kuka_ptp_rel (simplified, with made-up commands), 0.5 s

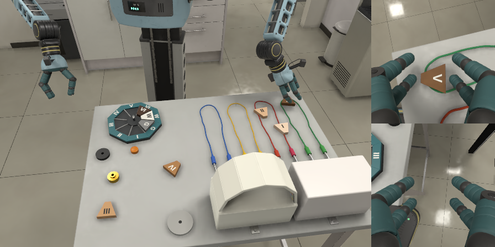R joints 51 89 -66 135 -120 49 -56, 441 -267 110, 53 21 -83, 36 -93 0, 52, tips 19 -34 131, 19 34 131, -19 34 131, -19 -34 131. L joints 22 113 -65 124 -131 62 41, 263 586 49, 1 57 -82, 100 -1 0, 52, tips 19 34 131, 19 -34 131, -19 -34 131, -19 34 131. Torso joints 727. Base. Camera 1199 296 786, -69 -10 -71, -13 99 -1

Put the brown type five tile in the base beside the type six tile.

R: PTP_REL {A1 0.01, A2 -0.06, A3 0.00, A4 -0.07, A5 0.02, A6 0.03, A7 -0.03}
R: GRIP(51.9)
L: PTP_REL {A1 -0.88, A2 -2.87, A3 -0.51, A4 -1.96, A5 -1.73, A6 0.32, A7 1.36}
L: GRIP(51.7)
